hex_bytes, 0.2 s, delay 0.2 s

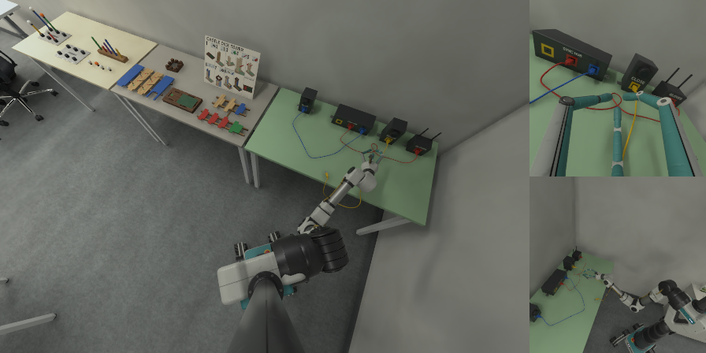R 643 1008 592, 48 34 81, 84 8 -53, 23, tips 0 -18 199, 15 9 200, -16 9 200. Base. Camera 1099, 0 92 40, 100 0 0

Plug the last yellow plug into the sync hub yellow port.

800800800800800800DE880080080080080080080080080088E8837DA
